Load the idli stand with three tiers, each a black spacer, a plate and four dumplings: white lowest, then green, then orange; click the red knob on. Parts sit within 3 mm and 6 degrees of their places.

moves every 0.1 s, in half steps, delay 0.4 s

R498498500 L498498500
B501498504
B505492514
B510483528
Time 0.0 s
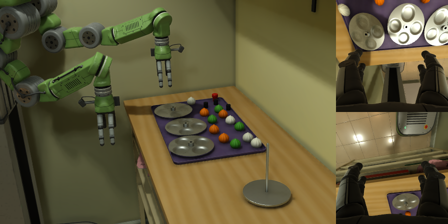C522 R437668613500600500493500600126t518426647i518574647m482574647r482426647e367631633 L488648700500600500507500400126t518574647i518426647m482426647r482574647e415601718

B515475542
B519468554
R503504494 B523462564
B526457572
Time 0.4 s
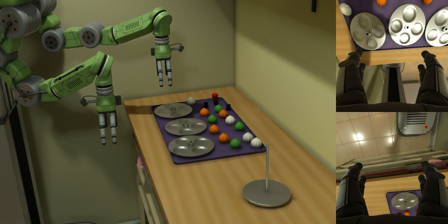C522 R439667614500600500490500600126t518426647i518574647m482574647r482426647e369631632 L489648702500600500510500400126t518574647i518426647m482426647r482574647e415601718

B528455577
L498500502 B529455579
B528456578
B527458575
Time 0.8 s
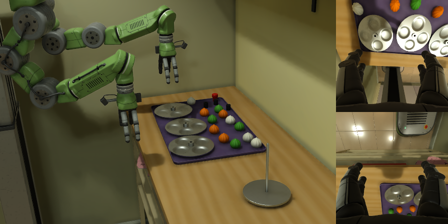C522 R459668617500600500475500597126t518426647i518574647m482574647r482426647e384631625 L493648712500600500526500403126t518574647i518426647m482426647r482574647e418601716

B525461568
B521466559
B516472548
B512479535
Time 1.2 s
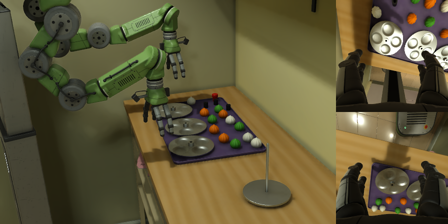C522 R484668626500600500454500589126t518426647i518574647m482574647r482426647e409631618 L497649727500600500546500411126t518574647i518426647m482426647r482574647e422601715

B507488520
hold
hold
hold
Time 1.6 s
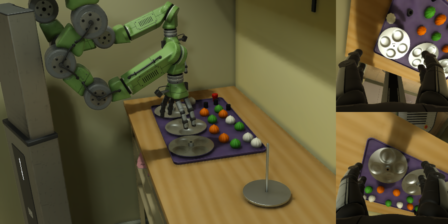C522 R501668637499600500440500580126t518426647i518574647m482574647r482426647e429631617 L497649738500600500560500420126t518574647i518426647m482426647r482574647e424601714

hold
hold
hold
hold
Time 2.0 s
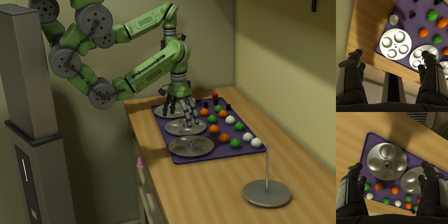C522 R502668639500600500438500579126t518426647i518574647m482574647r482426647e433631617 L496648740500600500562500421126t518574647i518426647m482426647r482574647e425601714

hold
hold
R500494515502500496500t500502500i500499500m500499500r500501500 L480500500500498500500
R508492535503500493500t500507500i500493500m500493500r500507500e514500504 L461502497500496500500
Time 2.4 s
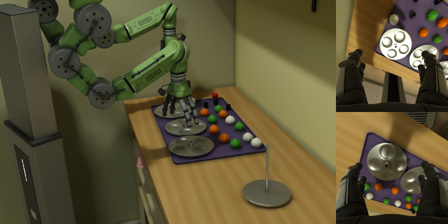C522 R503668639500600500438500579126t518426647i518574647m482574647r482426647e433631617 L497649740500600500562500421126t518574647i518426647m482426647r482574647e425601714

R518486561507502490500t500512500i500488500m500488500r500512500 L436506495500492500500
R524482580510502487500t500511500i500489500m500489500r500511500 L417508494500490500500
R528478595512502484500t500509499i500490499m500490499r500510499 L400510493500488500500
R530476602513502482500t500506500i500489500m500489500r500511500e525516516 L393510492499486502500e414530477
